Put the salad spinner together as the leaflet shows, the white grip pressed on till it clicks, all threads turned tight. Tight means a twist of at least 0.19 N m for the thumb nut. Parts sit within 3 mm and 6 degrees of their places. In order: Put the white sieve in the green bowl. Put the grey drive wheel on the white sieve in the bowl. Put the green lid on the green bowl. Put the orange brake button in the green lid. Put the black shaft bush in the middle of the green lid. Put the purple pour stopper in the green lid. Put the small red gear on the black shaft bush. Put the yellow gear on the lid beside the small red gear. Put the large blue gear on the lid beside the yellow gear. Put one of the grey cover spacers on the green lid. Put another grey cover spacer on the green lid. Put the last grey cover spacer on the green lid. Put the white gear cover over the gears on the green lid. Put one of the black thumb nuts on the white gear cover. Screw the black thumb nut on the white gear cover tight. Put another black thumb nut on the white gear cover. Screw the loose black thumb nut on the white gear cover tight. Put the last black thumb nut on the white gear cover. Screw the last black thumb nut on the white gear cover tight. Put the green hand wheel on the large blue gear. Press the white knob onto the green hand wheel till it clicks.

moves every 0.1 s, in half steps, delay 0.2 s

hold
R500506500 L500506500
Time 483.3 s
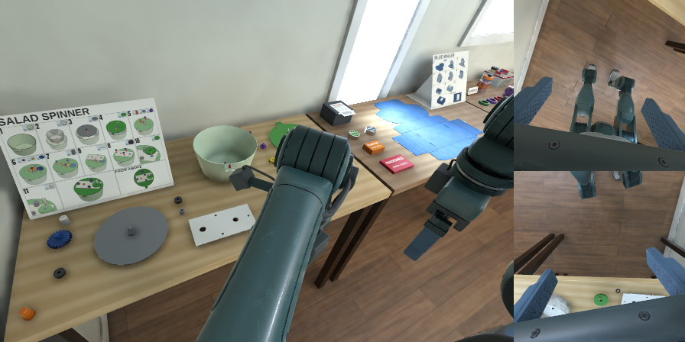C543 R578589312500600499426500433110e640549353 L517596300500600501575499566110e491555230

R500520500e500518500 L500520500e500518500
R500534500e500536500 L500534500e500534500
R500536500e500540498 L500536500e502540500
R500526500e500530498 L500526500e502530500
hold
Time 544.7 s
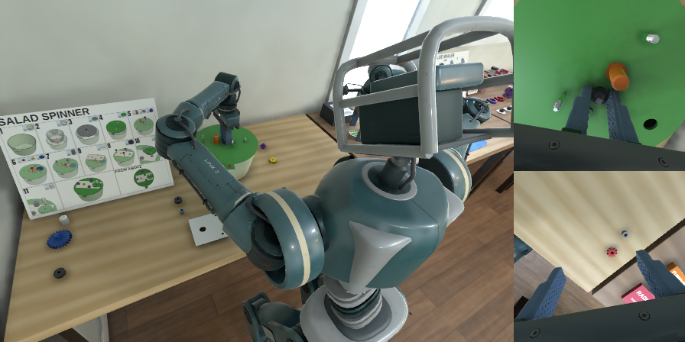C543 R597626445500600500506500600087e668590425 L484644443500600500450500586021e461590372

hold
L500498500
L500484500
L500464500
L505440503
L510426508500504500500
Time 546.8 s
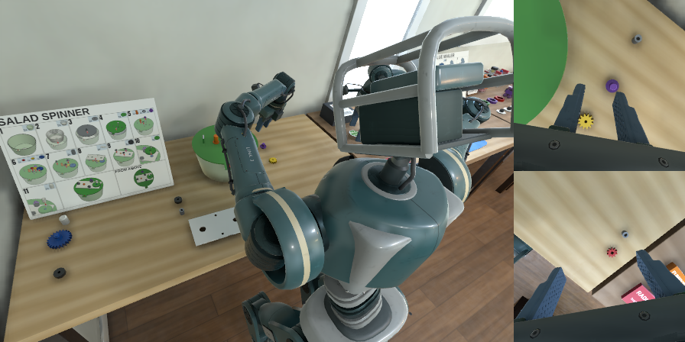C543 R597626445500600500506500600087e668590425 L518646470478594525571498570036e493591391

L513538511505526505500
L507518504502514501500
hold
hold
hold
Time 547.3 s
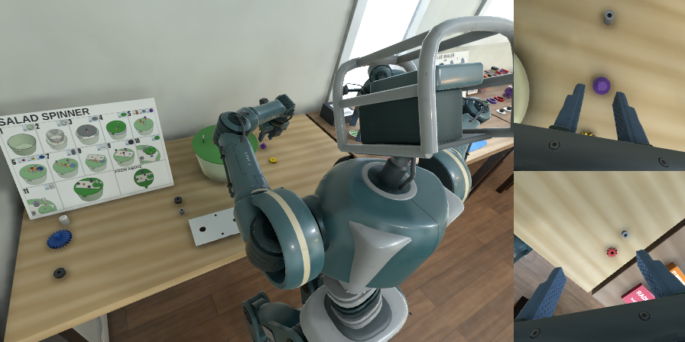C543 R597626445500600500506500600087e668590425 L522659473482591536589500545036e491598392

L501512506
L503524512
L502536516
L498538517
L493536514
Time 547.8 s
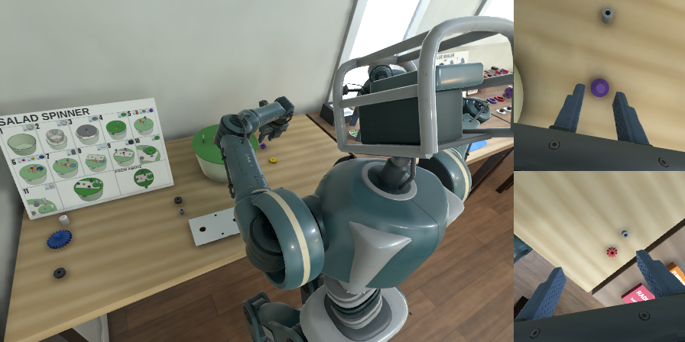C543 R597626445500600500506500600087e668590425 L523663475482592536589500545036e492600392

L494526510
L497514505
hold
hold
hold
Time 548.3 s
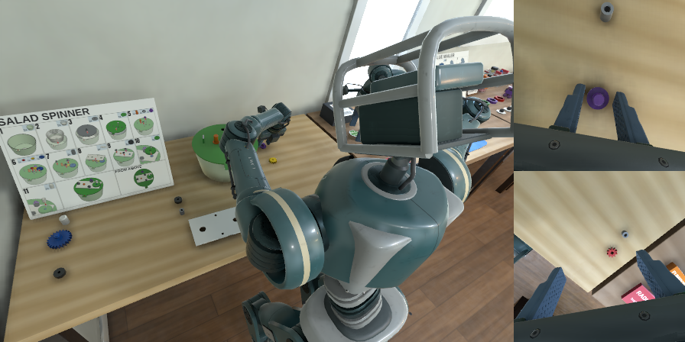C543 R597626445500600500506500600087e668590425 L522669478482592536589500545036e495605393

L500500500500500502464
hold
L500500500500500500500
hold
hold
hold
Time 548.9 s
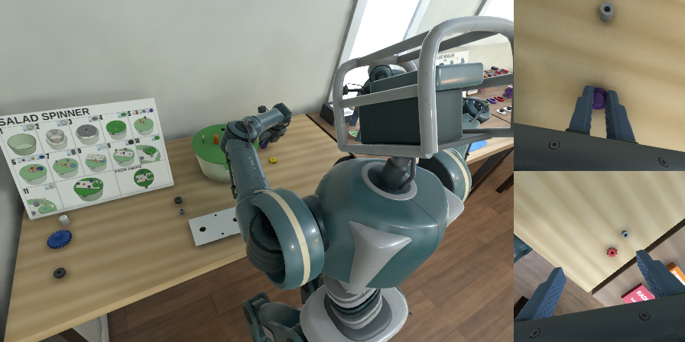C543 R597626445500600500506500600087e668590425 L522670478481591536589500545016e496605393

L501492498
L504478493
L507458486
L507438478
L499426480500498500500
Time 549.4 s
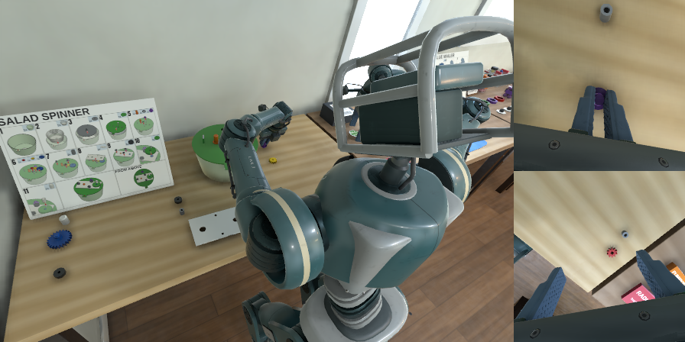C543 R597626445500600500506500600087e668590425 L522667477482591536589500545012e495604393

L482422486500496500500
L463424499500492500500
L439426513500488500500
L422430517498486500500
L409438514500486500500
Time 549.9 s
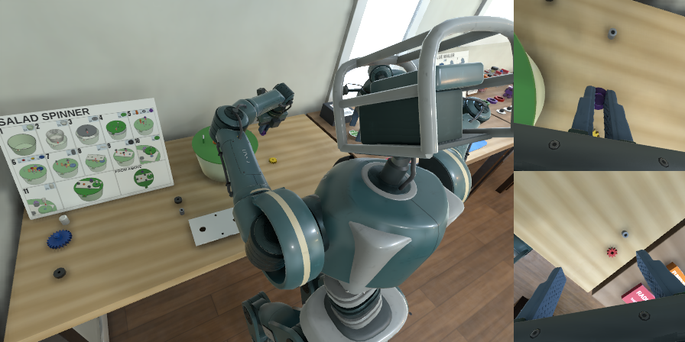C543 R597626445500600500506500600087e668590425 L518647474480591536588500548012e489593390

L403452501500486500500
L399470482500484500500
L403486465500486500500e438480466
L414502453500488500500
L433508455500490500500
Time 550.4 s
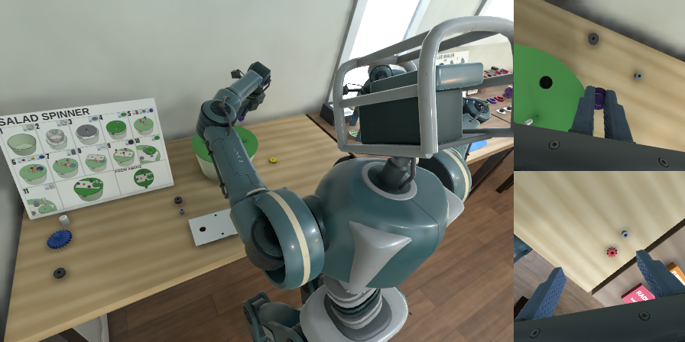C543 R597626445500600500506500600087e668590425 L493635473476591533580500560012e482587386

L454512464498492500500
L474508478
L489504490500498500500
L498500499
hold
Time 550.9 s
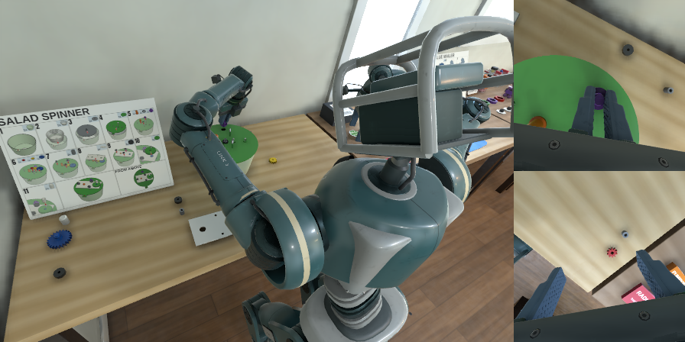C543 R597626445500600500506500600087e668590425 L480636465474591531576500565012e469585377

hold
L502512500
L502522500
L500528500
L498524500
L500514500
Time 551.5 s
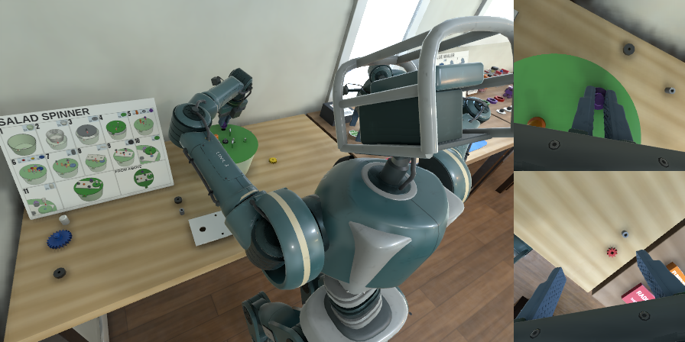C543 R597626445500600500506500600087e668590425 L480638464474591531576500565012e468586377

hold
hold
L500500500
L500496500
hold
hold
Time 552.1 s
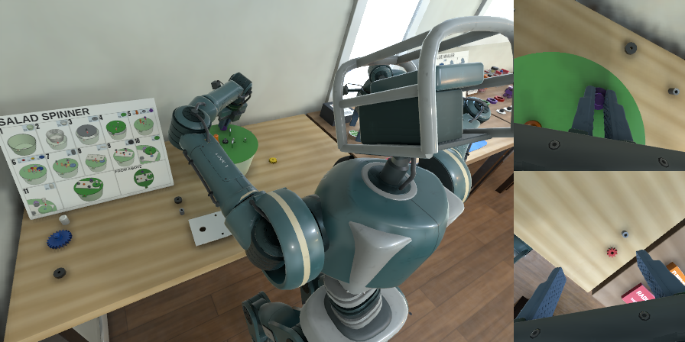C543 R597626445500600500506500600087e668590425 L480641464474591531576500565012e468587377

L500502502
L500506502
hold
L500506500
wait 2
L500502500
L500496500
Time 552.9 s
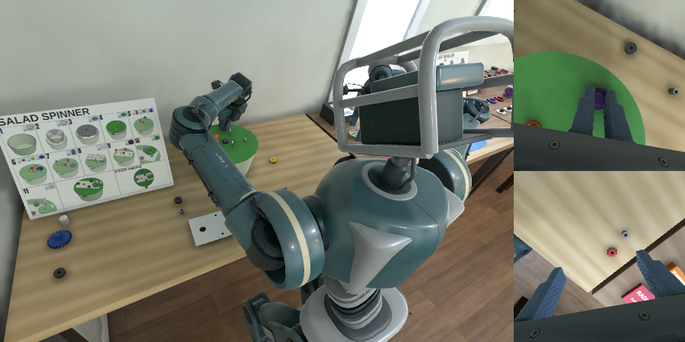C543 R597626445500600500506500600087e668590425 L480641464473591531576500565012e468587377

hold
L500496502
L500504502
L500512502
L499516502
L499522502
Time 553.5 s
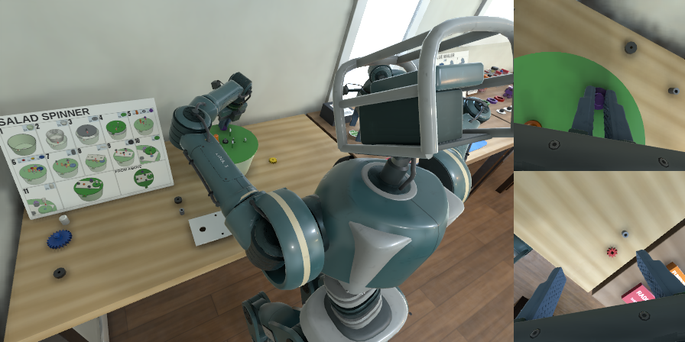C543 R597626445500600500506500600087e668590425 L480641464474591531576500565012e468587377

L499522502
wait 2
L498514500
L498510500
L498506500
L500502498
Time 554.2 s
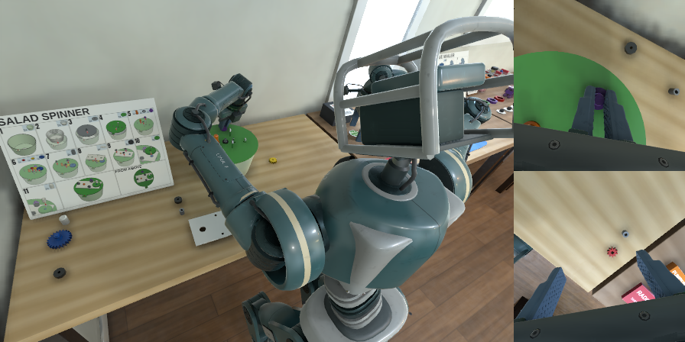C543 R597626445500600500506500600087e668590425 L480642464473591532576500565012e468588377

L500500498
L500500498500500500511
hold
L500500500
hold
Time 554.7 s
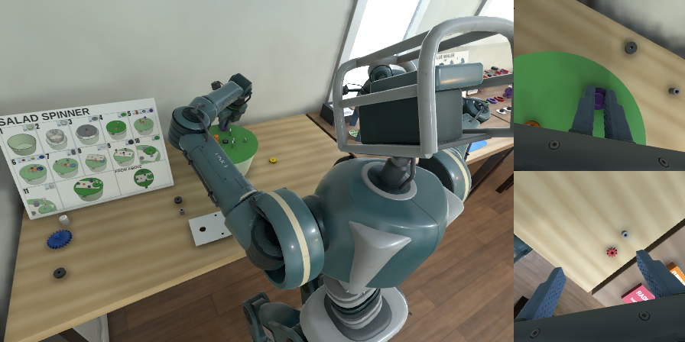C543 R597626445500600500506500600087e668590425 L480642464474591531576500565012e468588377

R500502500500502500460 L500498500
R502504500500510502460 L500482500
R502510501502518501461 L500462498
R504516501505532503500 L500440490498500499500
R507520502505544505500 L495432472495502497500
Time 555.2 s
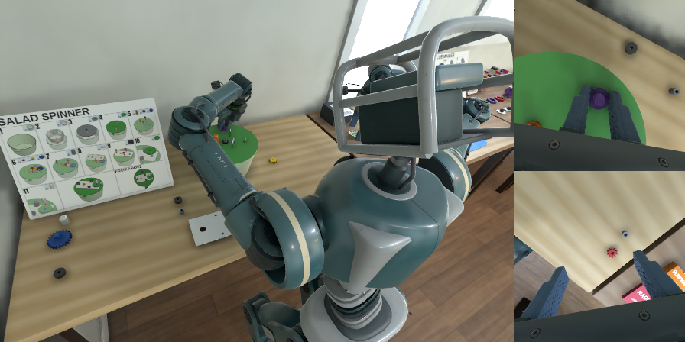C543 R597627445499600500509500600076e668590425 L480640464474591531576500565023e468587377

R509526502506554509500 L490450436492506494500
R509530502506562509500 L486480401487508491500
R507530502508566508500 L481498381485510489500
R507530504508566508500 L482500377485510489500
R510530506508566508500 L483500374485510489500
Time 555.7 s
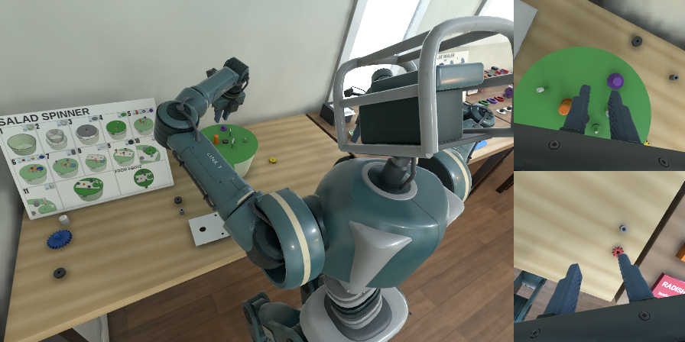C543 R599633445495600506548497588046e673594422 L478628452478594527578500562023e461581368

R512530505508566508500 L483498374484510487500e448504406
R511530503508566508500 L481498375483510488500e455504404
R511530503508566508500 L481498373481510490500
R513530503508566506500 L483498374481512490500
R513530503509566502500 L481498375483512490500
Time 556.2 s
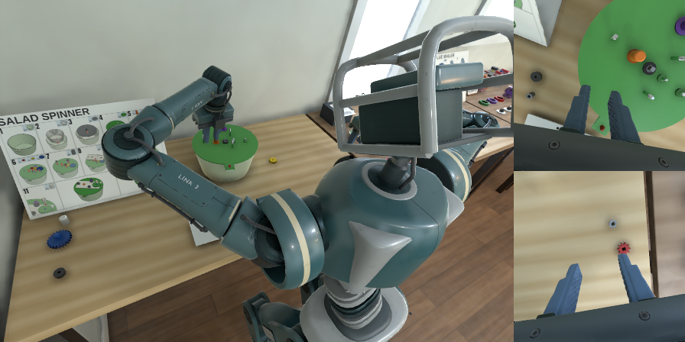C543 R602640447494599516589498545046e677598419 L473627420489598517584500554023e446582343

R513530503510566498500e490496511 L483498381483510490500
R513530503511566495500e487488516 L483498389484508492500
R516530504511566495500 L487498415488508495500
R517530502509566496500 L492500442491506496500
R517530502509568496500 L497500470
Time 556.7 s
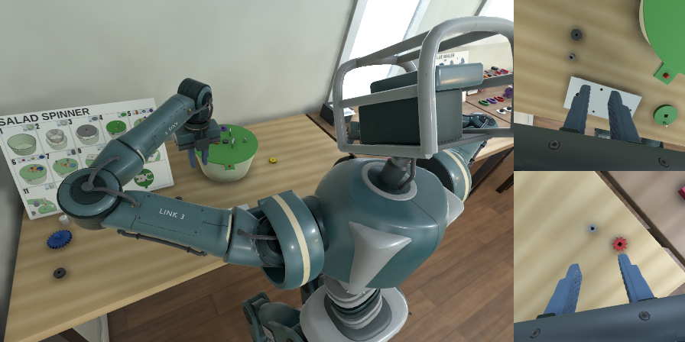C543 R605649447506597525599497487046e676599419 L469626389498600504589500546023e440588320

R516530500511568493500
R515530500511566493500
R514528499509564496500 L500502500
R514526499509558496500
R512524499507552496500e481496515
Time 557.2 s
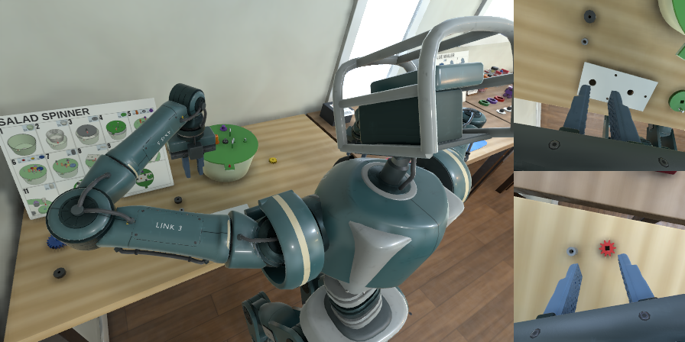C543 R609657448526594524574497433046e670598426 L468626381500600500590500544023e439590314

R508518498505538497500e486496512 Le501494498
R506510499504526499500
R504506499502514500500
hold
hold
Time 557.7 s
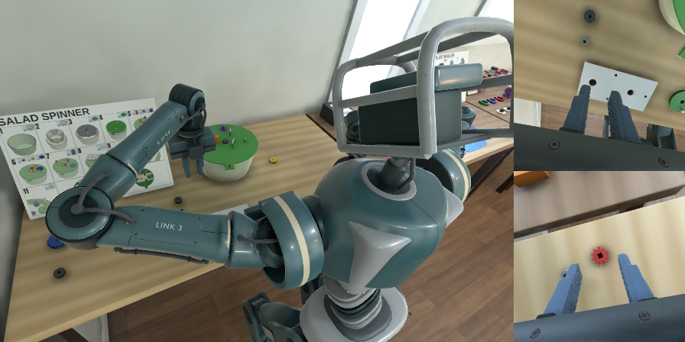C543 R612662447537591516541499409046e666598429 L467626381500600500590500544023e439589313

hold
R502512501
R505526505500498500500
R512538505
R516542506502498500500
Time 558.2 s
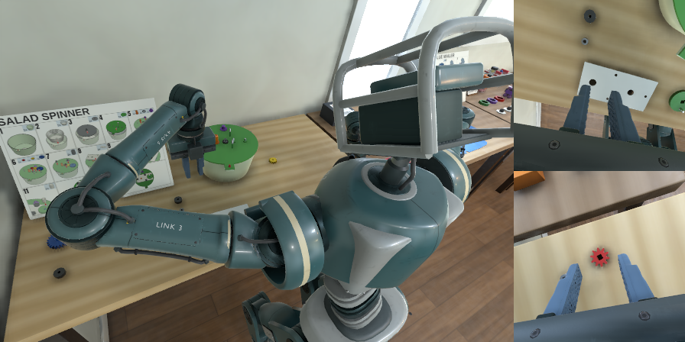C543 R613664448538591515539500408046e665599430 L468626381500600500590500544023e439589313

R516538506
R512528505
R505514503
hold
hold
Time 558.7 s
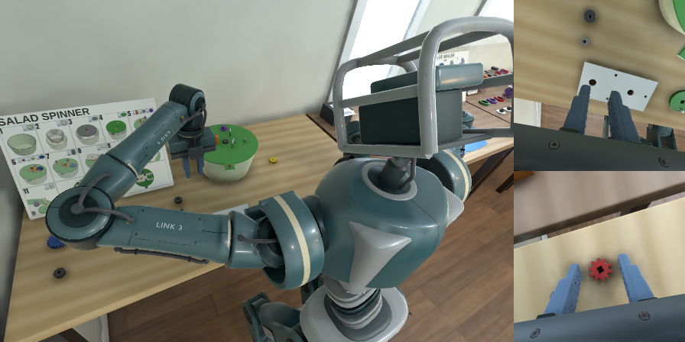C543 R616672449538591517540500408046e667602429 L468626381500600500590500544023e439589313

R500500500500500500460
R500500500500500500460
R500500500500500500460
hold
hold
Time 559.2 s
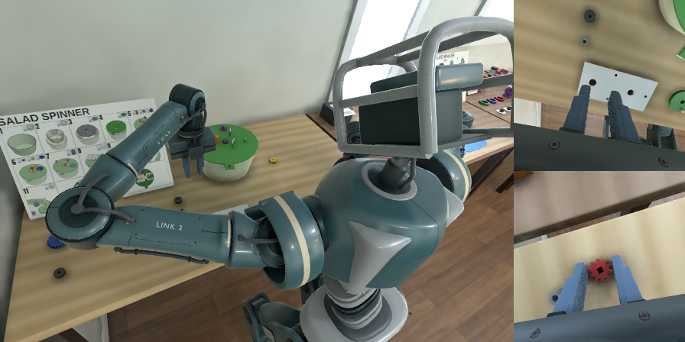C543 R616673449538591517540500408032e667603429 L468626381500600500590500544023e439589313

hold
R500496500
R493484498
R484468496
R469452493500498500500
R455444493500492500500e468470520
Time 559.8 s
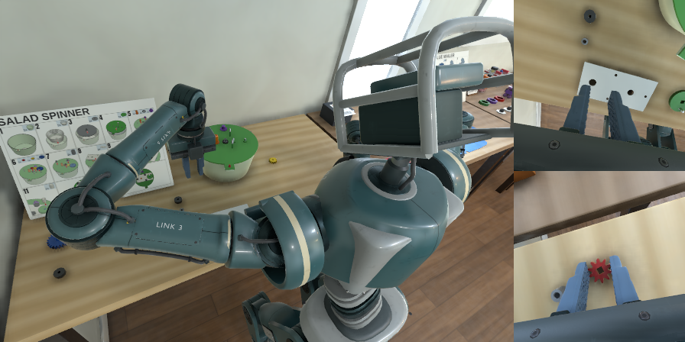C543 R615671449538591517540500408027e667602429 L468626381500600500590500544023e439589313

R433450496498472500500
R416462500498450500500
R398468503500436500500
R386470504500432500500
R380468505500432500500
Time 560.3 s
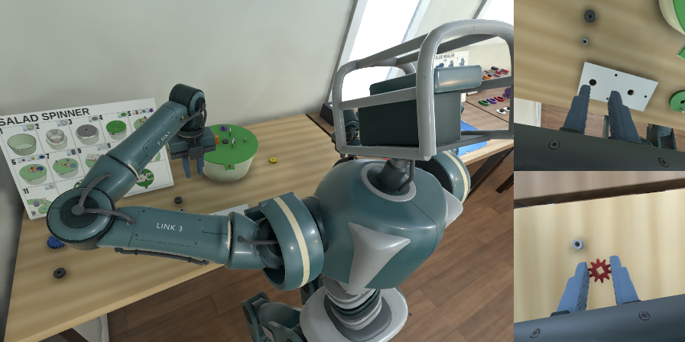C543 R599659448532591525562500421027e657596435 L468626381500600500590500544023e440590313

R379468503500432500500e418470525
R379466503500432502500e424470517
R379466501500432502500
R381468501500432500500
R379468501500432500500
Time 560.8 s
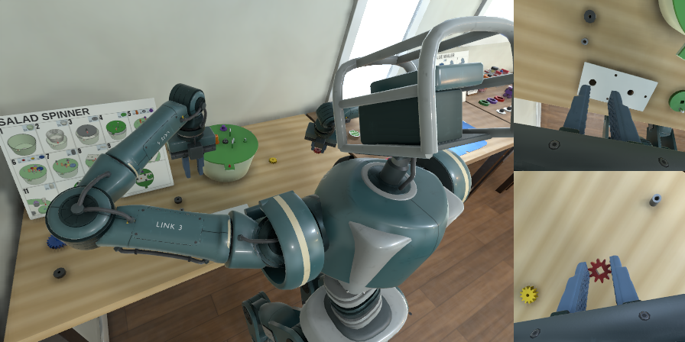C543 R570651448514591538594500466027e636588442 L468626381499600500590500544023e439589313

R378468499500430500500
R380468497499432502500
R382466497499432502500e439488497
R382466498500432500500e437492495
R380466497500430500500e435498494
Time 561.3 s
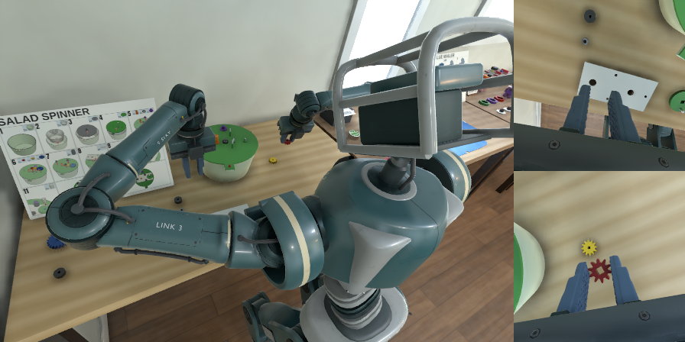C543 R536642447487592538594500533027e618586443 L468626381500600500590500544023e439589313

R381470495500432500500
R381468495500432502500
R383468494499430502500
R389470495498430500500
R398476495500434500500
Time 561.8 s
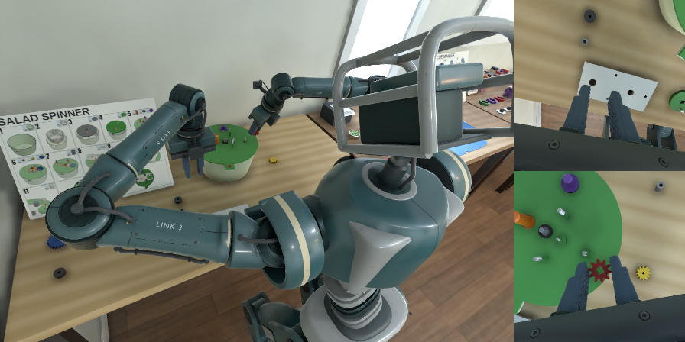C543 R504633446467591523557500582027e600585441 L468626381499600500590501544023e439589313

R415498497500448502500
R435520498500464502500
R463536501500482500500
R484538502500494500500
R496528501
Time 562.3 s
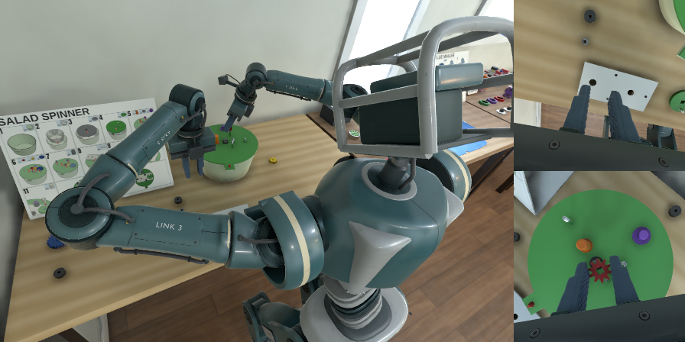C543 R482632444460591506514500599027e580591434 L468626381499600500590501544023e439589313

hold
hold
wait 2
R502500501
R503500503
hold
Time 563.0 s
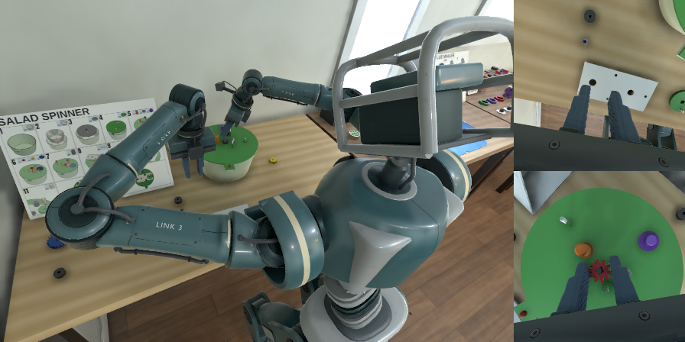C543 R481636444460591505513500599027e578594434 L468626381500600500590500544023e439589313

hold
hold
R500506490500498500500
R502512483
R500510485500498500500
R501506496
